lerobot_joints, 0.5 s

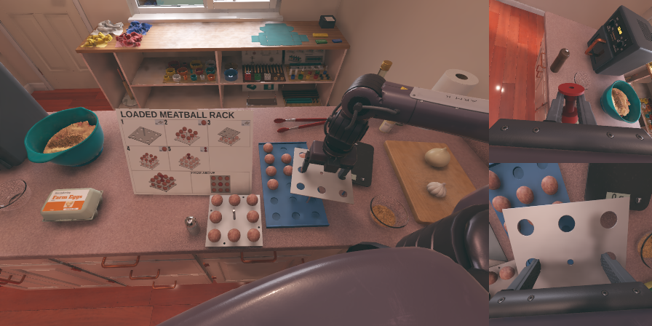R joints 93 86 -105 118 -77 -10 -24, 372 -396 147, 7 -5 -100, -58 -81 0, 96. L joints 119 97 -103 121 -77 -35 -8, 481 504 347, 61 42 -67, 77 -51 38, 21. Torso joints 903. Base. Head -23 53. Camera 122 -30 692, 55 -24 -80, -40 -92 0
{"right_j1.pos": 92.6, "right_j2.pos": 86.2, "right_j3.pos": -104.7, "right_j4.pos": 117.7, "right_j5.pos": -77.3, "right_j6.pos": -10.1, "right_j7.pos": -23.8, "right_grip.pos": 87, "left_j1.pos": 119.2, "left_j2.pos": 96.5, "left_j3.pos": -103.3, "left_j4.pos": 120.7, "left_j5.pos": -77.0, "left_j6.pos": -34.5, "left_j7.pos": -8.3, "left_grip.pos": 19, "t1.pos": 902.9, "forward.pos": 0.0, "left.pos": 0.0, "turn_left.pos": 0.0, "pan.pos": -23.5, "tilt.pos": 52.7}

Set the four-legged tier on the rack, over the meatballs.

{"right_j1.pos": 95.7, "right_j2.pos": 67.8, "right_j3.pos": -109.0, "right_j4.pos": 124.9, "right_j5.pos": -77.3, "right_j6.pos": -10.7, "right_j7.pos": -4.1, "right_grip.pos": 72, "left_j1.pos": 119.2, "left_j2.pos": 96.6, "left_j3.pos": -103.3, "left_j4.pos": 120.7, "left_j5.pos": -77.0, "left_j6.pos": -34.5, "left_j7.pos": -8.3, "left_grip.pos": 8, "t1.pos": 903.1, "forward.pos": 0.0, "left.pos": 0.0, "turn_left.pos": 0.0, "pan.pos": -23.4, "tilt.pos": 52.7}
